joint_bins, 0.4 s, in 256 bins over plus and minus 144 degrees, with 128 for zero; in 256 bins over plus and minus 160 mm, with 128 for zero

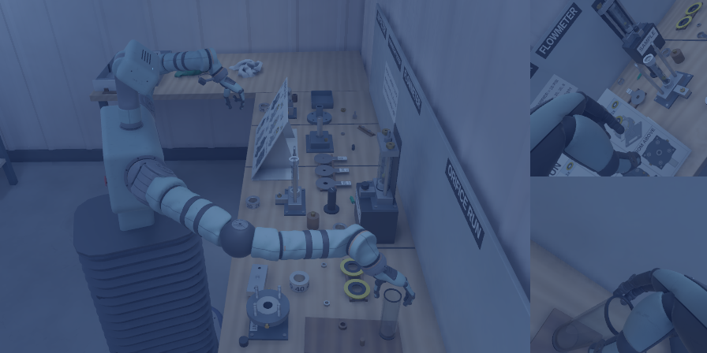R joints 57 73 -54 53 85 -59 50, 582 -608 148, 0 0 -100, 82 -57 0, 60, tips 13 3 105, 20 75 105, 5 75 105. L joints 36 93 -9 127 117 -81 43, 403 283 317, 0 0 -100, -87 49 0, 17, tips 12 -19 104, 12 -59 105, 6 -37 62. Torso joints 286. Base. Camera 51 -1377 1148, 22 80 -56, 96 -29 -4

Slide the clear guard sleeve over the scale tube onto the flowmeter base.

128 128 128 128 128 128 128 139 128 132 128 128 123 128 128 123 128 128 128 128 128 128 128 128 52 128 128 128 128 128 128 128 128 128 128 128 128 128
